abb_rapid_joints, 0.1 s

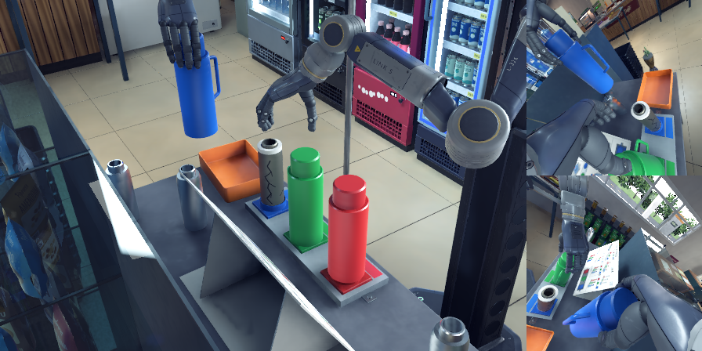R joints 38 92 -75 43 115 -89 -69, 611 -258 426, 0 0 -100, 23 97 0, 69, tips 16 5 125, 21 89 125, 4 89 125, -12 81 122, -27 84 109. L joints 9 56 -69 92 40 -75 24, 466 -99 293, -1 1 -100, -68 73 1, 77, tips 15 0 124, 21 -93 125, 4 -93 125, -13 -94 122, -27 -95 107. Torso joints 798. Base. Camera 955 801 844, -35 -75 -55, -89 45 -6
T_ROB_R: MoveAbsJ [38.4,91.7,-75.2,43.2,115.5,-88.8,-69.4], vmax, fine, tool0;
T_ROB_R: g_MoveTo 68.7;
T_ROB_R: Set_thumb [15.5,5.1,124.6];
T_ROB_R: Set_index [21.2,89.1,125.3];
T_ROB_R: Set_middle [4.0,88.7,125.0];
T_ROB_R: Set_ring [-12.5,81.3,121.7];
T_ROB_R: Set_little [-27.2,83.9,109.3];
T_ROB_L: MoveAbsJ [8.6,56.1,-68.8,92.1,40.0,-75.0,23.6], vmax, fine, tool0;
T_ROB_L: g_MoveTo 77.4;
T_ROB_L: Set_thumb [15.2,-0.5,124.4];
T_ROB_L: Set_index [21.0,-92.8,125.0];
T_ROB_L: Set_middle [4.0,-92.9,125.2];
T_ROB_L: Set_ring [-12.5,-94.2,121.7];
T_ROB_L: Set_little [-27.2,-95.1,106.9];
Set_torso [798.1];
Set_base [0.0,0.0,0.0];

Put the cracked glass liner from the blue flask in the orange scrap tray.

T_ROB_R: MoveAbsJ [36.4,93.0,-77.2,37.1,115.9,-85.1,-66.9], vmax, fine, tool0;
T_ROB_R: g_MoveTo 53.8;
T_ROB_R: Set_thumb [16.0,30.9,122.4];
T_ROB_R: Set_index [20.3,72.9,124.9];
T_ROB_R: Set_middle [4.5,80.5,124.1];
T_ROB_R: Set_ring [-12.3,79.7,121.7];
T_ROB_L: MoveAbsJ [3.0,59.2,-67.3,84.8,46.7,-70.6,14.8], vmax, fine, tool0;
T_ROB_L: g_MoveTo 77.5;
T_ROB_L: Set_thumb [15.4,-0.7,124.4];
T_ROB_L: Set_index [21.0,-92.9,124.9];
T_ROB_L: Set_middle [4.0,-93.1,125.2];
T_ROB_L: Set_ring [-12.6,-93.9,121.8];
T_ROB_L: Set_little [-27.2,-95.4,107.4];
Set_torso [796.9];
